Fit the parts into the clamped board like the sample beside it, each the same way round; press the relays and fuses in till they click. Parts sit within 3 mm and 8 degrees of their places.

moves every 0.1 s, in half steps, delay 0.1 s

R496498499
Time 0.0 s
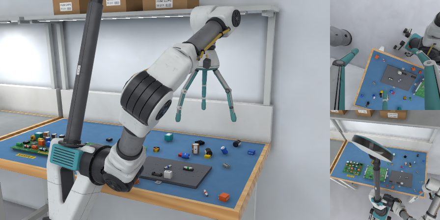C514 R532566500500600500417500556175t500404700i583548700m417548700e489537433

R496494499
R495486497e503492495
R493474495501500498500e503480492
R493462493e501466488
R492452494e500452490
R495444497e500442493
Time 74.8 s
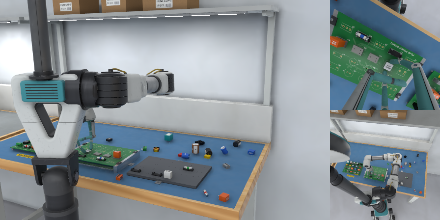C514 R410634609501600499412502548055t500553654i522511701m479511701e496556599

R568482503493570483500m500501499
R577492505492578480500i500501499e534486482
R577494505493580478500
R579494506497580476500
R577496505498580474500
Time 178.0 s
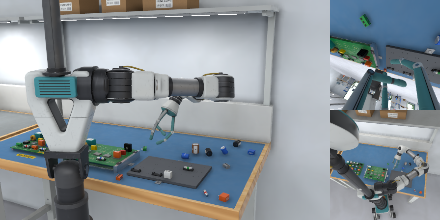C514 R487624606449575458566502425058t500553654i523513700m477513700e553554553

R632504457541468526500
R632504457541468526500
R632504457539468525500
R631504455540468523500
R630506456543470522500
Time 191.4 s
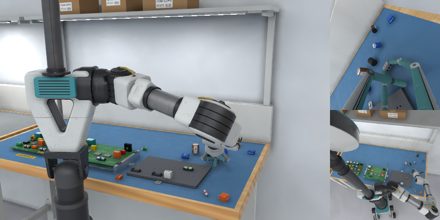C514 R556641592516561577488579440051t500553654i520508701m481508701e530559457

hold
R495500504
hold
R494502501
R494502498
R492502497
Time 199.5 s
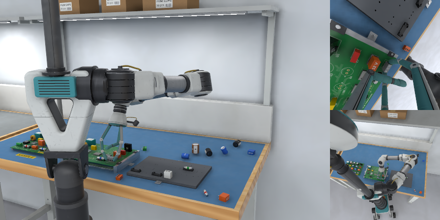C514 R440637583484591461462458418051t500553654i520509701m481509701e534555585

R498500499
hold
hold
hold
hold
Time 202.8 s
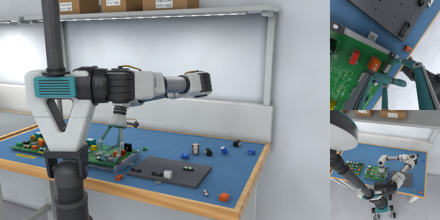C514 R440638583484591461462458418059t500553654i524513700m476513700e534556585

Ri499501500
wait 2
R504466498500498500500
R514436500504492501500
R543430505513476502500
R572450511523458506500
R595472514528446505500e556466422
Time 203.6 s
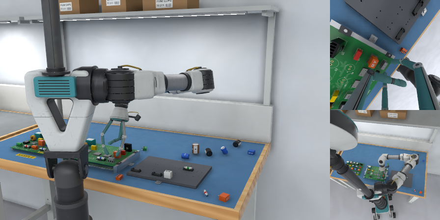C514 R444630584486592464469461413059t500553654i523514700m476513700e537552583

R606486515530440506500e559470407
R609492515530438502500
R609496515529436501500
R609498515527434497500
R607500514526434494500
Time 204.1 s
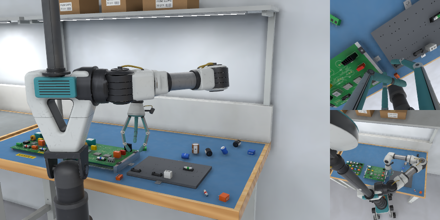C514 R468628589495598480511481402059t500553654i523514700m476513700e548547565

R607502514526434491500
R607502514524434490500
R609502512521434488500
R609502512520434485500
R609502512520434482500
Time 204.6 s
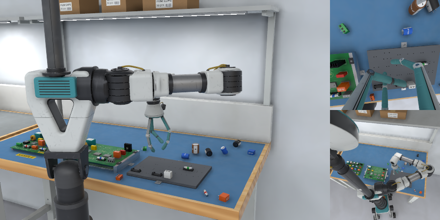C514 R492629593505600498555495416059t500553654i523514700m476513700e556546543

R610504510518434481500
R610504510516434480500
R610506510514434476500
R610506510514436473500
R610506510512436472500
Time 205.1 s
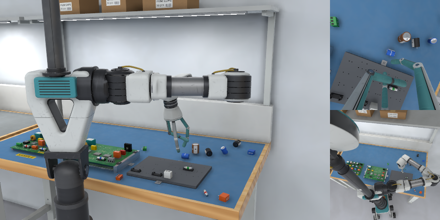C514 R516630598516597516587494450059t500553654i523514700m476513700e558547519

R612506510512438469500e485506395
R612506510510438468500e482506400
R612508510510438465500e479506410
R611508511508440464500e479502422
R611510511507442461500
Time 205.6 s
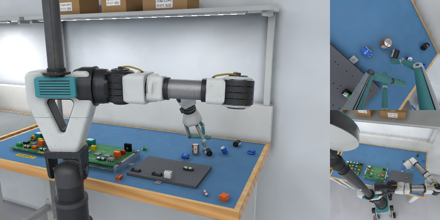C514 R541632601526591532597475492059t500553654i523514700m476513700e555547499

R611510511506444460500
R612510510502444458500
R614510511502446455500e486490464
R614510511502448455500
R613510513501450452500
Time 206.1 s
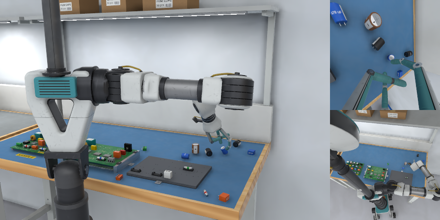C514 R566634605535581548581449528059t500553654i523514700m476513700e551546488

R610508513501452452500
R606510512499456453500e502490504
R591510509500464458500
R575512508500472466500
R551520506498480474500
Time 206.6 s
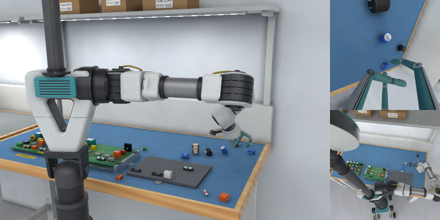C514 R589636609542568560548427549059t500553654i523514700m476513700e551543486

R533524506498486482500
R517520504
hold
hold
R497498498
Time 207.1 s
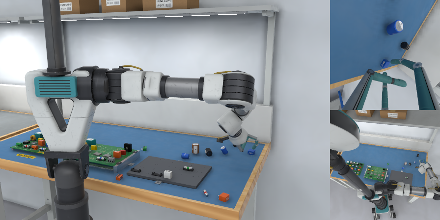C514 R595640610543564563536424553059t500553654i523514700m476513700e552544489

hold
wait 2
R507508507
R517520514
R522528518
R519528515
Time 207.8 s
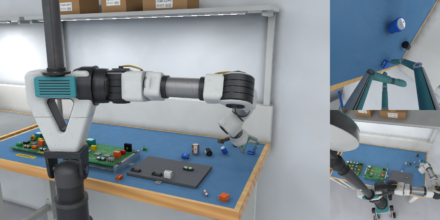C514 R597642612543564563536424553059t500553654i523514700m476513700e552544491

R512524508
R505520503
R500512500
hold
hold
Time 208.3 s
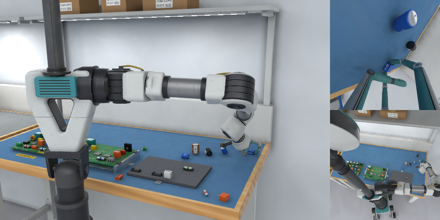C514 R599647613543564563536424553059t500553654i523514700m476513700e554546496

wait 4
Ri495497500m506497500
hold
Ri495497500m506497500
Ri494497500m507497500
hold
hold
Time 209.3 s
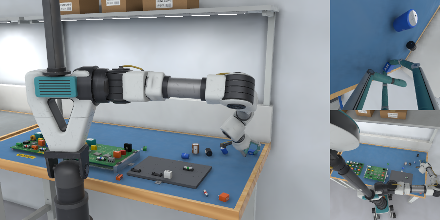C514 R599647613543564563536424553052t500553654i519511701m481510701e554546496

Ri495498500
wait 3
R498490499
R497478498
R496468499
R496462499501500498500e496496488
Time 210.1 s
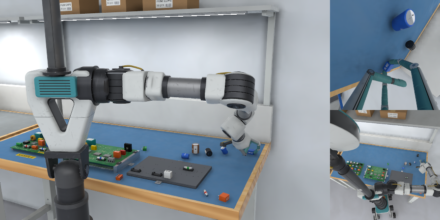C514 R600645613543564563536424553051t500553654i520510702m481509701e554545495

R497470501
R498482499
hold
hold
hold
hold
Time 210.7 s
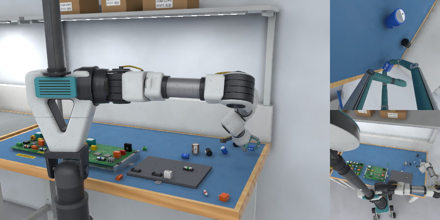C514 R600641613544564563536423553051t500553654i520510702m481509701e553545493

hold
R468480497493500503500
R436464494485500507500
R401454492478498511500
R379452492473498515500e498482496
R365452491469498517500e501492506
R359452492466498518500e506496516
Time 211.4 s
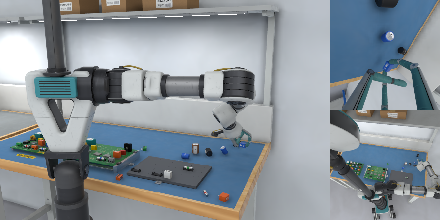C514 R586635612540572556540431561051t500553654i520510702m481509701e552541491

R359452492466496518500e509498528
R362454492466496518500e513506541
R362456492467496519500
R362456492467496519500
R362456492467496519500
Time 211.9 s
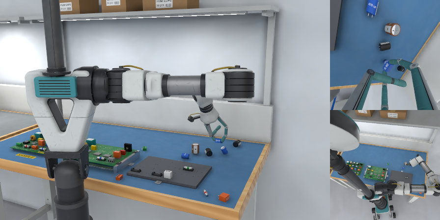C514 R557627609529588537546453575051t500553654i520510702m481509701e554542497

R362460492466496518500
R361468494466498518500
R361480494466498518500
R358488494466496520500
R358492494466496520500
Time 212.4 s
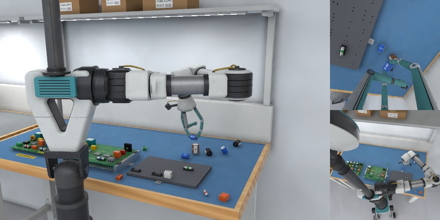C514 R527621606516597516549478585051t500553654i520510702m481509701e558544517

R358492494466496520500
R358494494466496520500
R358494494466496520500e476520622
R358496491466496520500e468522619
R358496494466498520500e463520616
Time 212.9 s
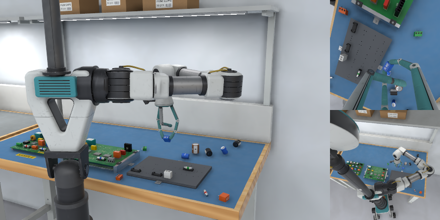C514 R496620603501600491547507588051t500553654i520510702m481509701e555550545

R359498492466498520500
R358498494468498522500
R358498494468496522500
R358498494470496523500
R359500492470498523500
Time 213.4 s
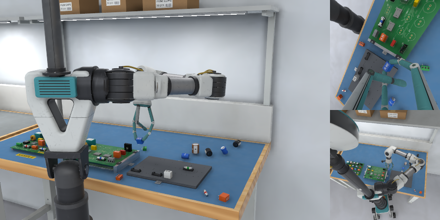C514 R466619601488594467542535584051t500553654i520510702m481509701e545555570

R364502493470498523500e433542580
R371508493471498521500e435540569
R397524494477498516500e445542552
R423538495484500513500
R455546495
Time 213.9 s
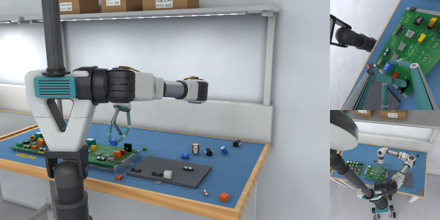C514 R438620599476582448534558574051t500553654i520510702m481509701e530564588

R476544496497500505500
R491530496499500502500
hold
hold
hold
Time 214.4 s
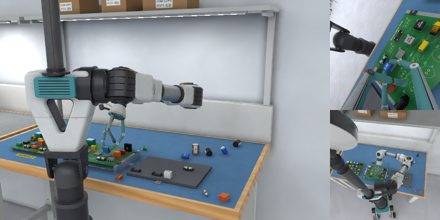C514 R432628598473578444531562572051t500553654i520510702m481509701e526570590

hold
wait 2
R498498499499500502500
R497502501496500502500
R499504502495500504500
R498504499
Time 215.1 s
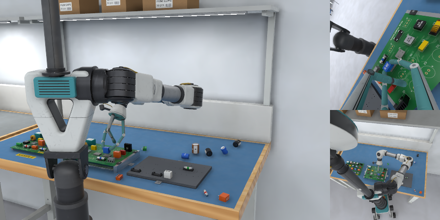C514 R432628598472577443531563571051t500553654i520510702m481509701e526571590

R499504497
hold
R499502497
R498502499
R497502498
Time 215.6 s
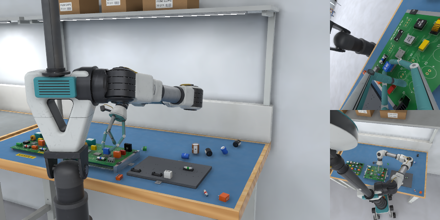C514 R432629598471576442530564570051t500553654i520510702m481509701e526572589

hold
R497500498
hold
hold
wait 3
Ri506504500m494504500
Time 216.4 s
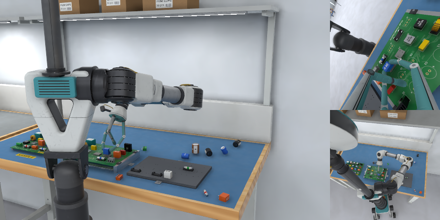C514 R432630598471576442530564570051t500553654i520509702m481508701e526572589

Rm494503500
Ri506504500
Ri502502499m496503499
Rm499503498
Ri499500498
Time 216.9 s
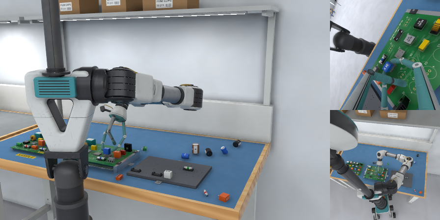C514 R432630598471576442530564570061t500553654i526514701m475513701e526572589

hold
Ri500500499
Ri500501500
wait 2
R498490499
R498480499
R498470499
R497468498504500498500
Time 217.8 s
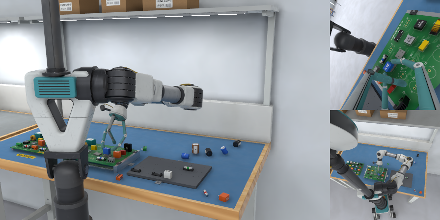C514 R432628598471576442530564570061t500553654i525514700m475514699e526571590

R493474493525500485500
R490484486548500473500
R488492482566502465500
R488496479572502462500
R486498481571502464500e474438538
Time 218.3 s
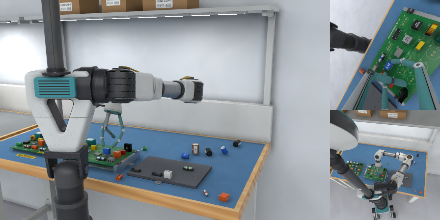C514 R432625598484592466538538584061t500553654i525514700m475514699e527564592

R487500484563502468500e459444545
R491498489544502479500
hold
hold
hold
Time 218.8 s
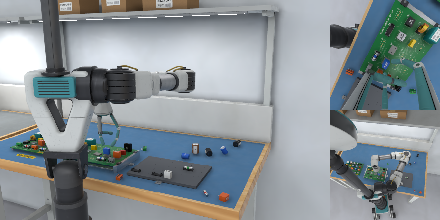C514 R431626598500600500543500590061t500553654i525514700m475514699e520554599

hold
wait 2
Ri496498501m504498501
hold
Ri496498501m504498501
Ri495497500m505498501
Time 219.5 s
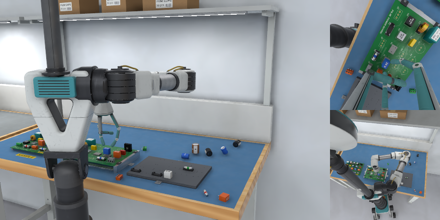C514 R432626597500600500543500590057t500553654i522513701m478513700e520554599

Ri494496500m505497501
Ri494496500m506497500
Ri494496500m507496499
Ri493496499m507496499
Ri493496499m507496499
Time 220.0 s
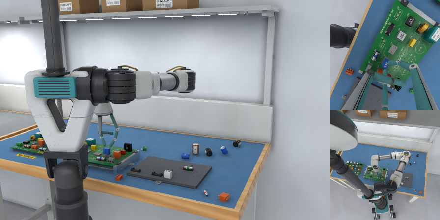C514 R432626597500600500543500590045t500553654i514508701m486509701e520554599

Ri494497499m506496499
hold
hold
hold
R497504498m501500500
R497508498
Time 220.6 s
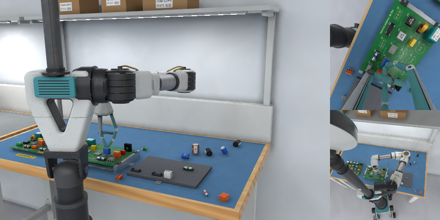C514 R432626597500600500543500590032t500553654i506504700m494503700e520554599

R498508496
hold
hold
hold
hold
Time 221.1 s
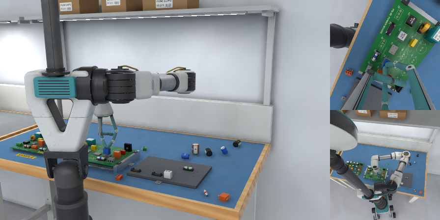C514 R432627597500600500543500590032t500553654i506504700m494503700e519555599

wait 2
R498502499
R498508499
R498512499
R497516498i499500500
R497518498
R497520498m502501500
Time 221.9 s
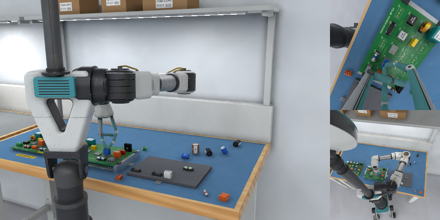C514 R432629597500600500543500590031t500553654i505502699m493502699e520556599

R497520501
R497520501i502502502
R496520499i500501501m502501501
R497520498
R497522498500500500500
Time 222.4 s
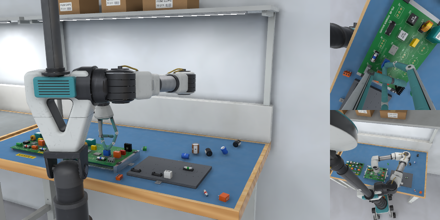C514 R432630597500600500543500590030t500553654i505502698m494502698e519557599

hold
Rm501501501
Ri500501501
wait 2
R510482500498506499500m501501501
R526450501496514495500
R558448508497532491500
